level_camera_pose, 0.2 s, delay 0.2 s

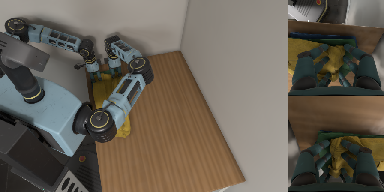R -163 972 846, -5 100 -1, 31 0 -95, 27, tips 19 -23 131, 19 20 130, -19 21 131, -19 -21 131. L -267 973 816, 6 100 1, -31 1 95, 37, tips 19 27 131, 19 -26 131, -19 -27 131, -19 27 132. Base. Camera 1033, 0 82 57, 100 -1 0
R459743462495600499531500405027t500500500i500500500m500500500r500500500 L433743454506600501469501595037t500500500i500500500m500500500r500500500 B500500500

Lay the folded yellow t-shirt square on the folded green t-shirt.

R459743462495600499531500405049t500497500i500519500m500515500r500494500 Lm500501500
